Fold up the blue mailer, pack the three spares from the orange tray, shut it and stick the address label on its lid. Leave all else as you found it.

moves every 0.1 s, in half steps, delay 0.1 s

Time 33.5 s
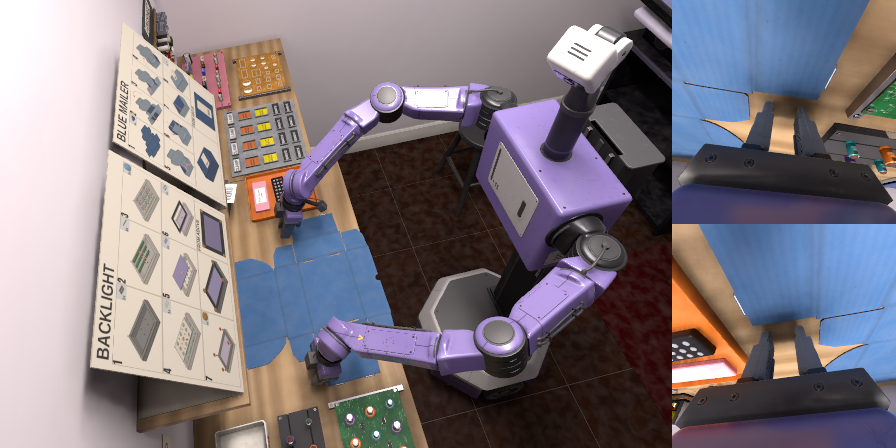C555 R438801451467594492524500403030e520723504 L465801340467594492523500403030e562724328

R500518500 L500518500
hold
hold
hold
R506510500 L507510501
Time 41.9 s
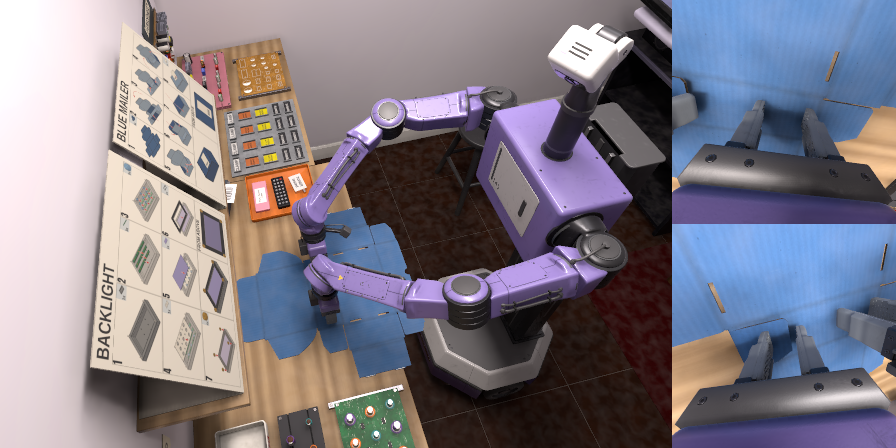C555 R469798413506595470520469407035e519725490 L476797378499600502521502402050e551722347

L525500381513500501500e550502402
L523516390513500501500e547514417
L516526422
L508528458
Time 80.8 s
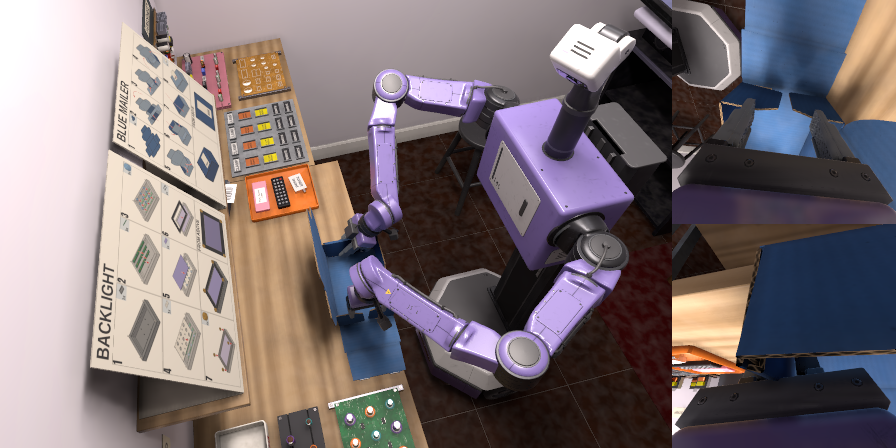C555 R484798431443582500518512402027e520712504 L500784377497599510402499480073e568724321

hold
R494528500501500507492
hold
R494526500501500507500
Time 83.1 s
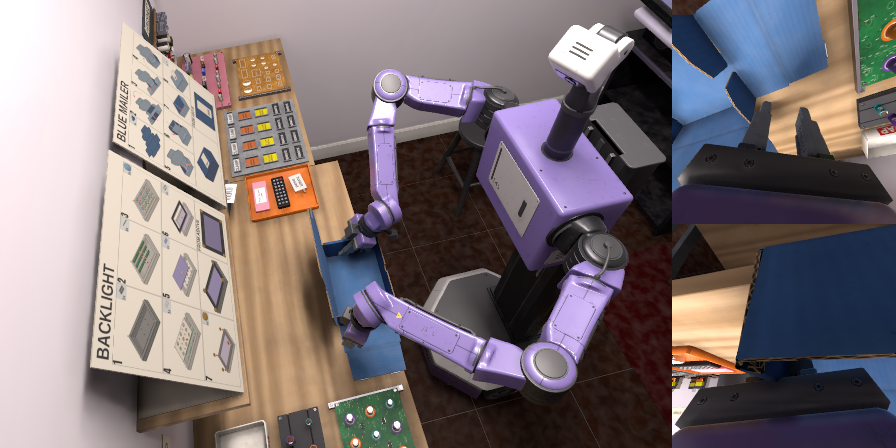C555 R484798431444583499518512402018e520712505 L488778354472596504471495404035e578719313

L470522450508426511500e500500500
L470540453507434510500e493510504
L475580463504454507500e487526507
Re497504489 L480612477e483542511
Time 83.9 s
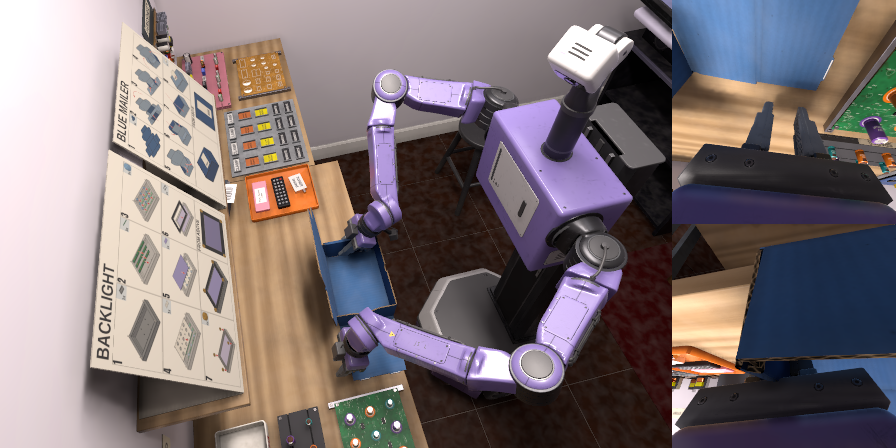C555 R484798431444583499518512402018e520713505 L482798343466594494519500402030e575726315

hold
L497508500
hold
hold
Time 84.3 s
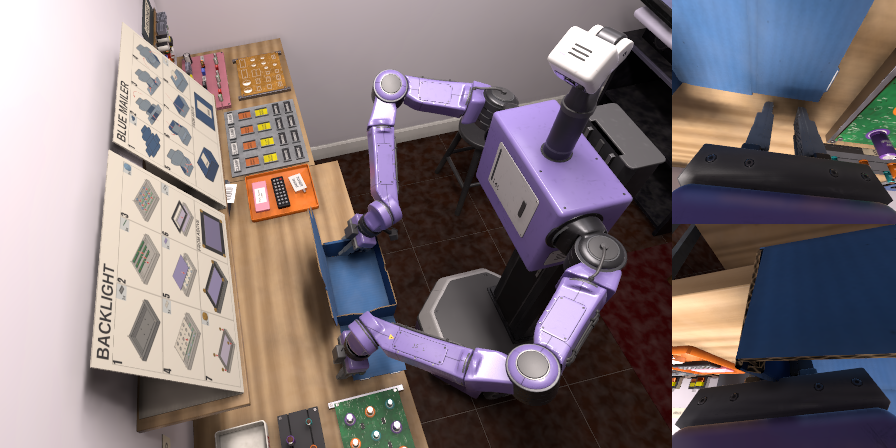C555 R484798431444583499518512402018e520713505 L481800343466594494518500402030e575727316

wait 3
L497504500
hold
hold
L504502499
R494510503 L510502499
R494510506504498507500 L520502503
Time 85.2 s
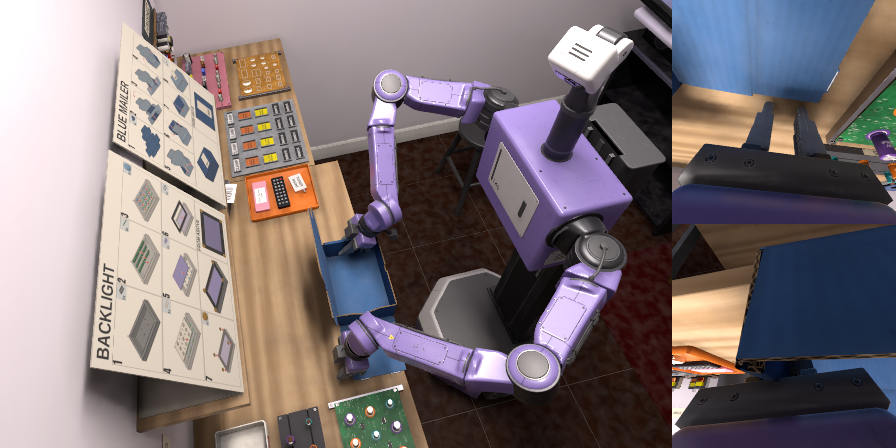C555 R484798431444583499518512402018e520713505 L482801343466594494518500402030e575727315

R494508511504496507500 L527502507500496500500
R496510516504492507500 L528502511499494499500
R494510520504490504500 L527502513500492497500
L518502513
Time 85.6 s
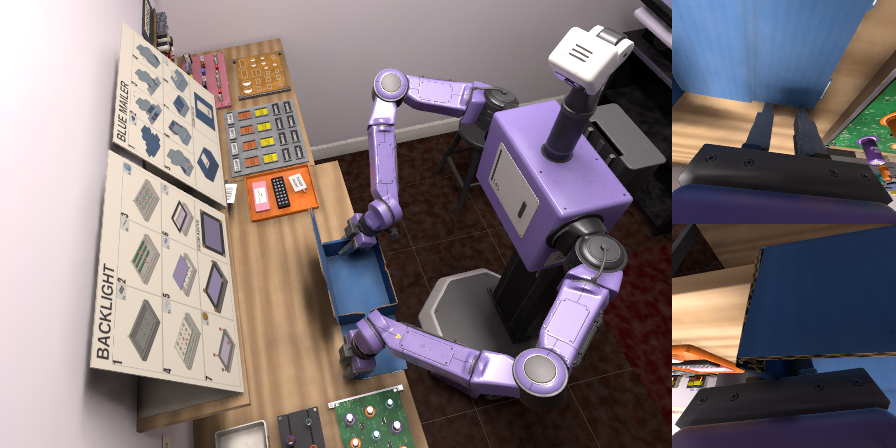C555 R483798433443582497522512403018e521712507 L487801345466594492521500402030e578726313

L511502508
hold
L501502501500500500500
hold
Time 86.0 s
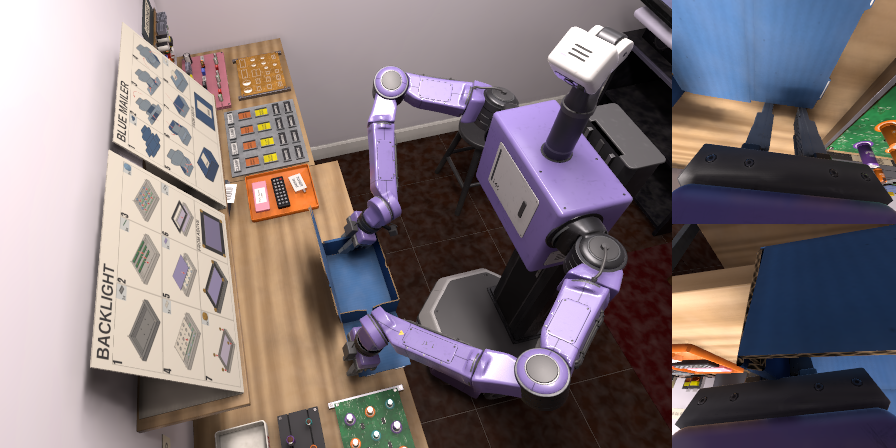C555 R483798433444583497523512403017e521712508 L488801345466594492522500402030e578726313

hold
hold
L494472500
L500446497503500497492e508488494
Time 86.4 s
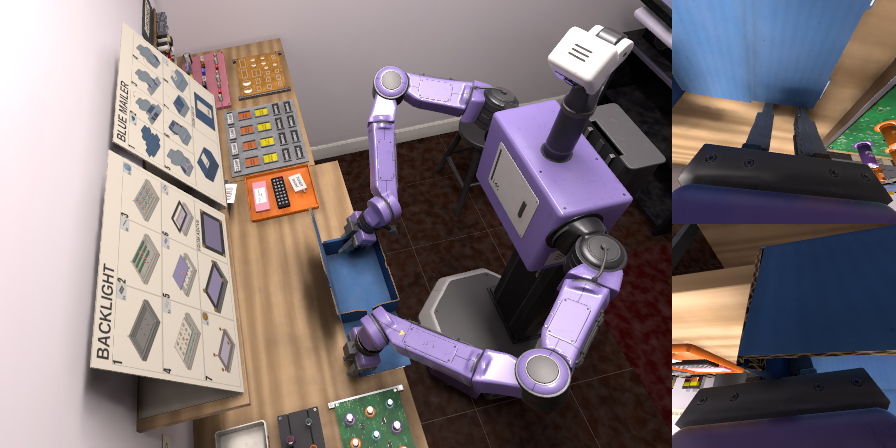C555 R483798433444583497523512403017e521712508 L488800345466594492522500402030e578725313

L537440489517504492500
L585458477535506484484
L624474469550510479500
L640480465557510477494
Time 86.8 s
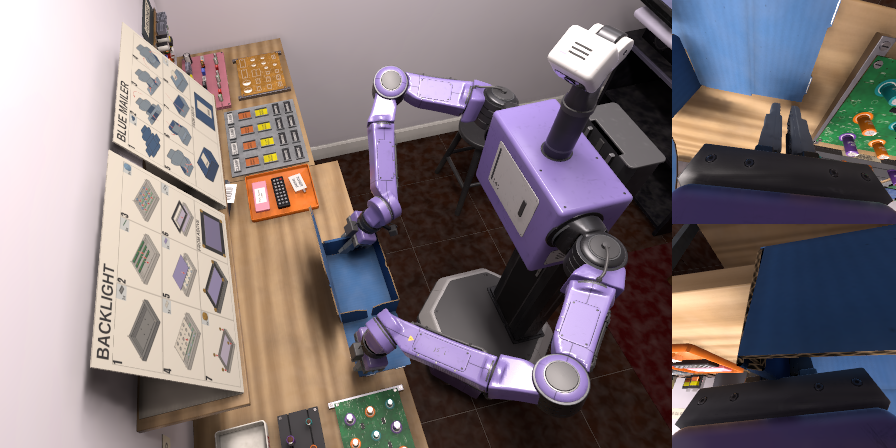C555 R483798433444583497523512403017e521712508 L498792342472596507520513403012e589723307

L647482466558510476500
L641490469557510475495
L617522482548508477500
L585556494537508483500
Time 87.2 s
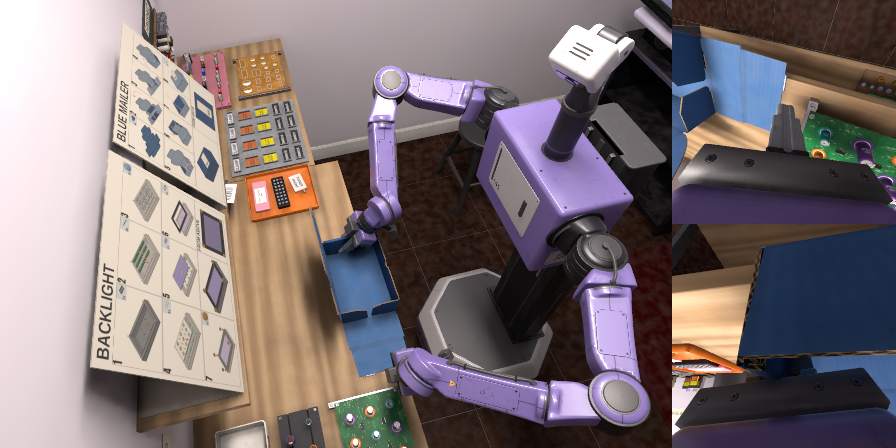C555 R483798433443582497523512403017e521712508 L521790337485592537518539410000e609724301

L549558501
L523538503511502494500
hold
hold
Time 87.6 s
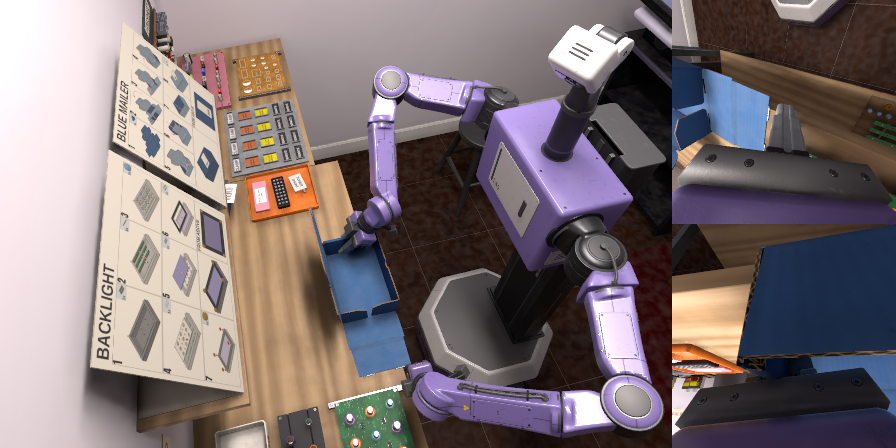C555 R483798433444583497523512403017e521712508 L527797337490588546518547414000e612725301

hold
hold
L496534518500498500500e493512501
L494562534e479522504
L493564544500498500500
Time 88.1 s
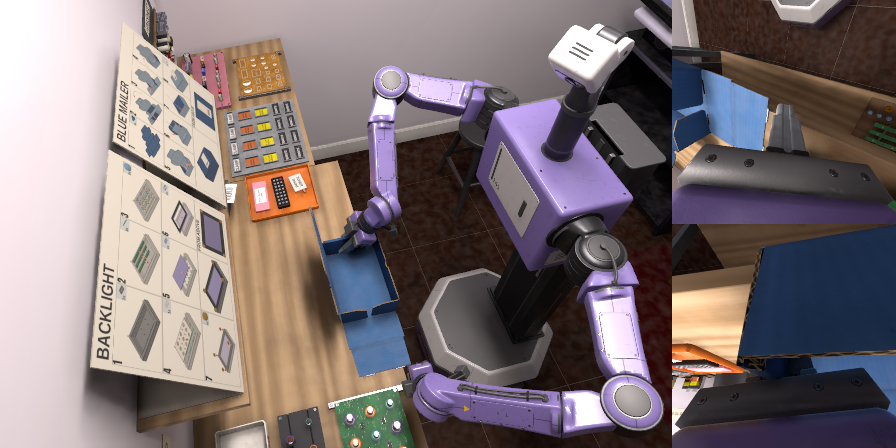C555 R483798433444583497523512403017e521712508 L527802339490588546519547414000e611727301

L490540544
L492504534
L494474525499498501500
L496442518499494507500
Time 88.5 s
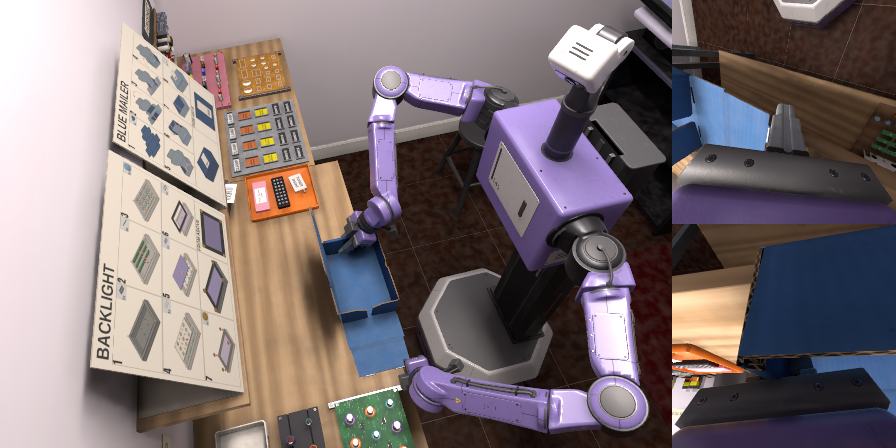C555 R483798433444583497523512403017e521712508 L526806345490588546519547414000e609728301

L493418521497492514500
L490400533494488525500
L487392547493482533500
L486392562492478540500
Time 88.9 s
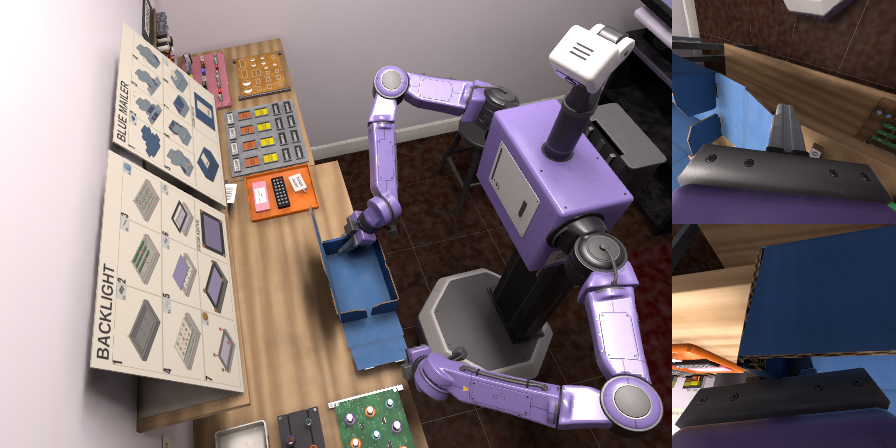C555 R483798433444582497523512403017e521712508 L525791349477588542520546414000e616725300

L484398575492478542500
L482408586492478542500
L476422589492478542500
L459442575493478541500
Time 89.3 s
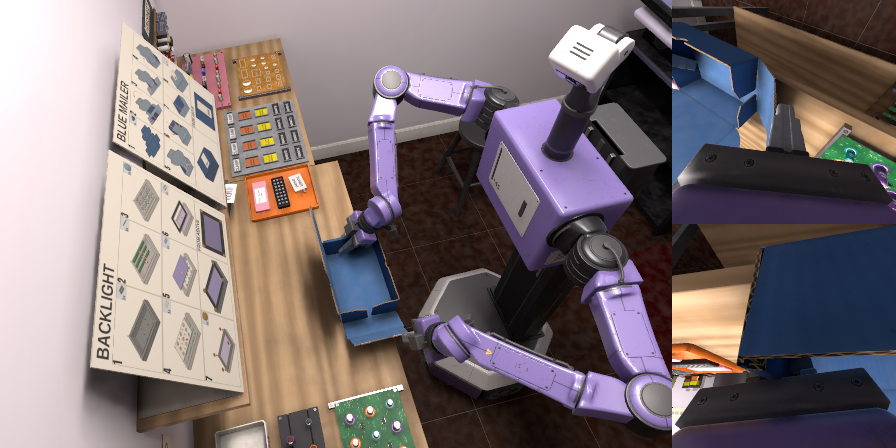C555 R483798433443582497523512403017e521712508 L523777360455583533520546413000e620723300

Re497506492 L438460557493480538500e448504501
L412474537496486527500
L397484524499492516510
L390490514500496506509
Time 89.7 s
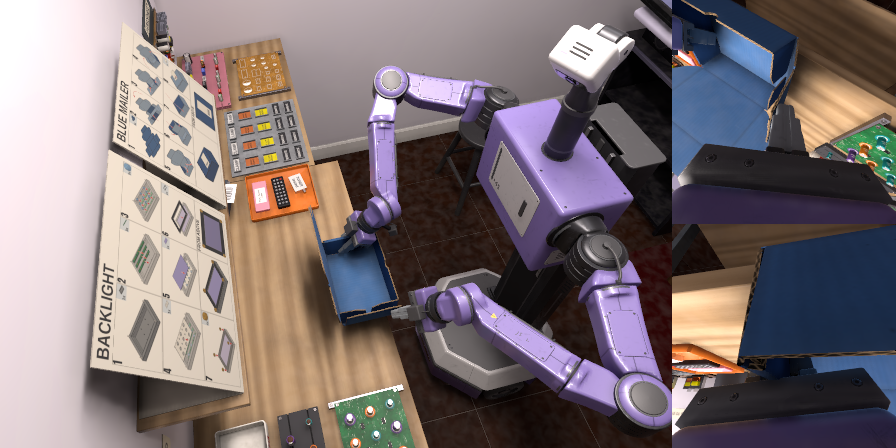C555 R483798433444583497522512403017e521712508 L513770369437574525520546414000e609723301

L394496510500500503522
L421504514497500500500
L453514521493500499524
L477524528487500499500
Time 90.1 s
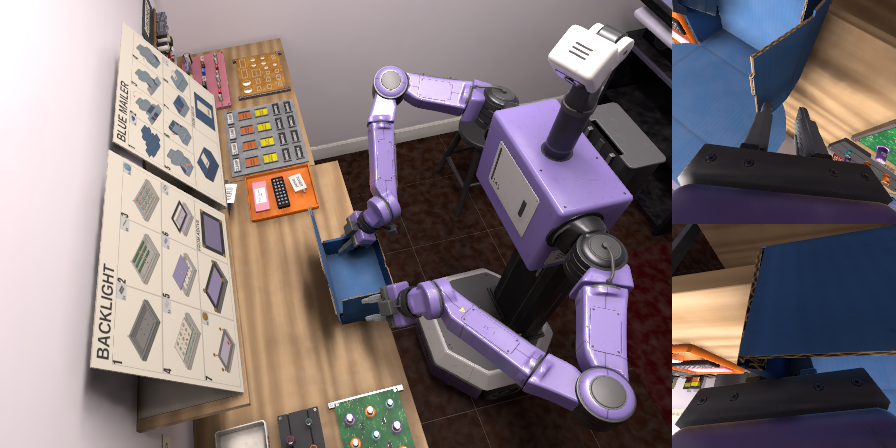C555 R483798433444583497522512403017e521712508 L498770371436573524520546414046e596722304

L487532533484500499505
L490540533483500497500
L492544531482500496500
L492550528
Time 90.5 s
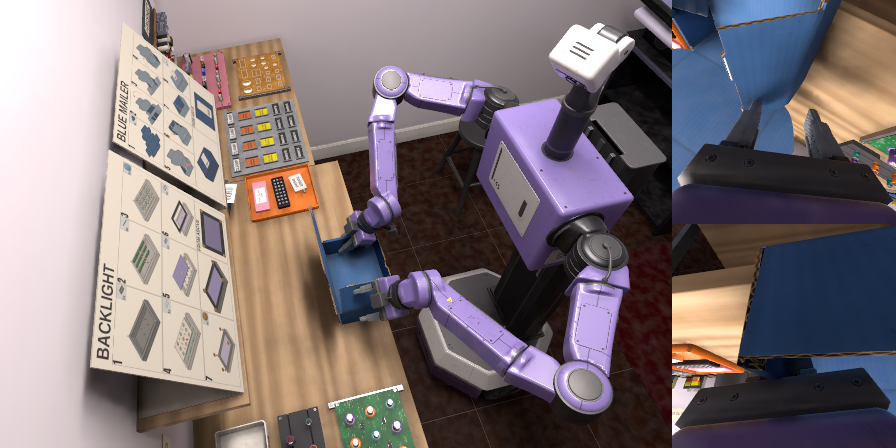C555 R483798433444583497522512403017e521712508 L496774376437575518521539410057e588723307

L493554527492500497500e463520520
L496558518490500496500e469522517
L497560511486500494497e467526521
L499558504476500493497e462514524
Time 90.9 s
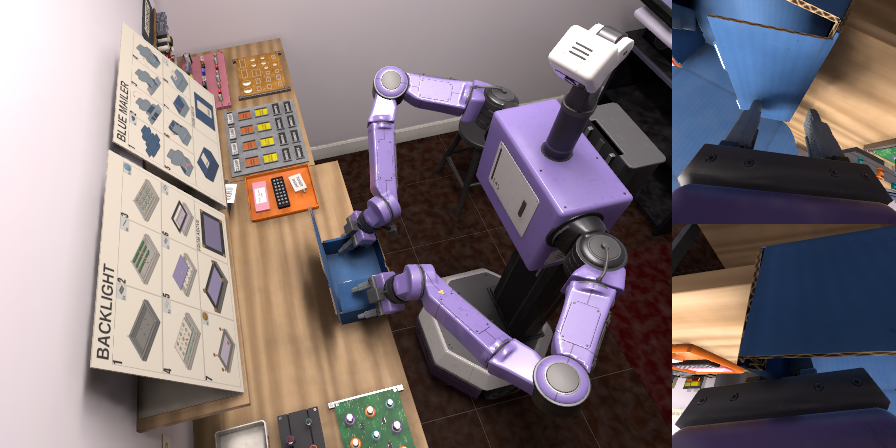C555 R483798433444583497522512403017e521713508 L495782380438577513521533408056e582726310

L499556501466500492500e452510534
L500554497459500490500
L500554494455500489492
L500548492455500489500
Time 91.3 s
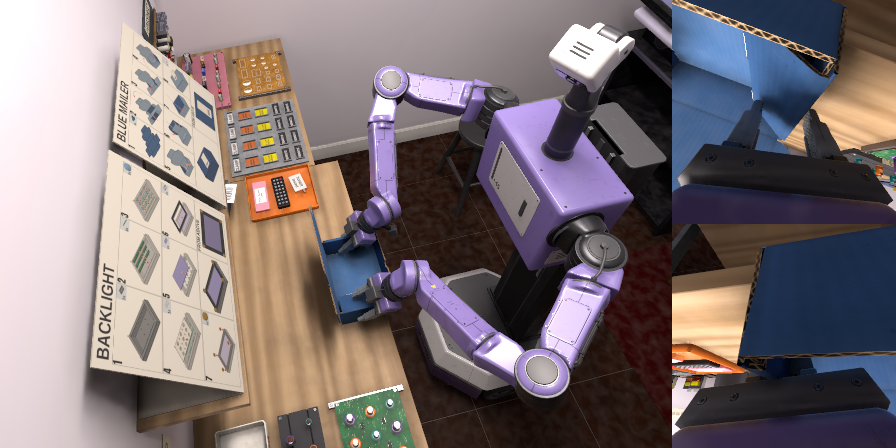C555 R483798433444583497522512403017e521712508 L495792380442581497522512403047e575727316

L500540489459500490495
L500526486466500492500
L503516483475500494492
L503510483482500496500
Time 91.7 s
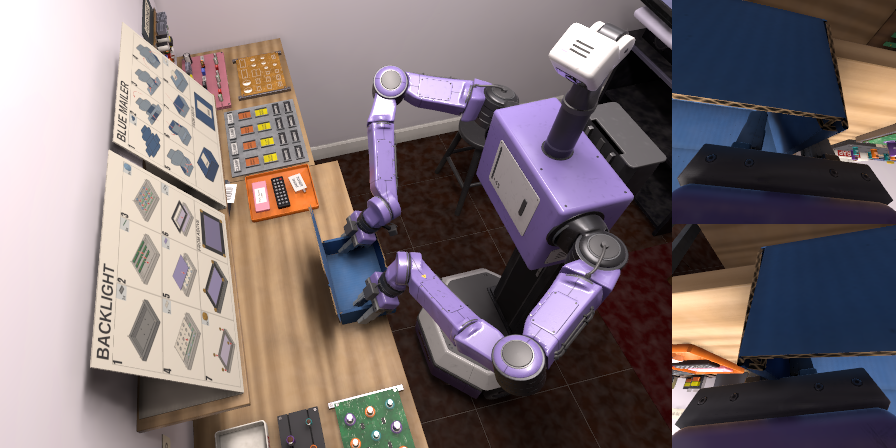C555 R483798433444583497522512403017e521712508 L495796379445582482522493403035e568727322

L503510483487500496483
hold
R496510501 L501512487494498497490
R497510503 L500512492494498497490
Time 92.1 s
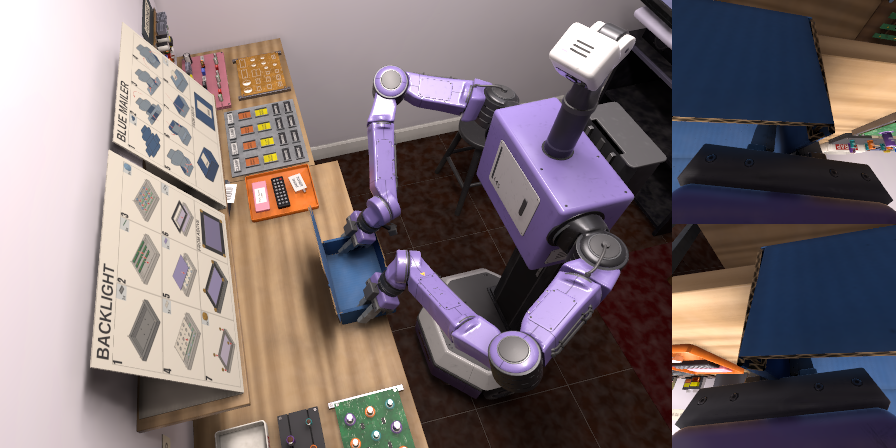C555 R483798433444583497523512403017e521712508 L496796377446581478522488403019e568726322

L500512494497498497491
L500514494
hold
L500518494494498497500
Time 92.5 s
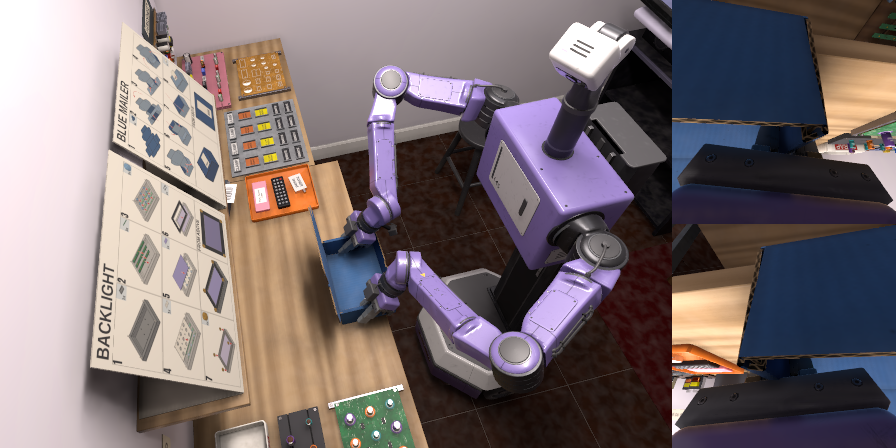C555 R483798433444583497523512403017e521712508 L496796377445581479522489403017e568726321

L500522494
L500528494
L500532494494498497510
L500534494
